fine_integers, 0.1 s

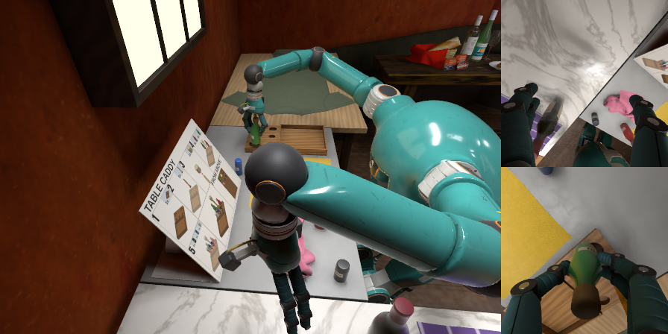R 547 -308 102, 0 0 -100, 72 -69 0, 36, tips 0 -27 145, 12 25 146, -12 27 147. L 498 468 267, 0 -1 -100, 47 -88 1, 126, tips 0 75 145, 12 -74 147, -12 -74 147. Base. Camera 510 730 711, 5 -79 -61, -100 -3 -4
54741,-30759,10240,28888,12307,-32,3562,0,-2673,14526,1152,2529,14641,-1151,2669,14667,49790,46755,26682,30375,7610,-55,12610,0,7514,14545,1152,-7406,14654,-1151,-7406,14654,0,0,0

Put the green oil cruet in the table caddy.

55512,-32416,10002,28838,12291,-17,2070,0,-1150,14078,1152,1430,14341,-1152,1369,14350,49783,46775,26666,30379,7610,-61,12610,0,7515,14544,1152,-7406,14654,-1151,-7406,14654,6,1,0
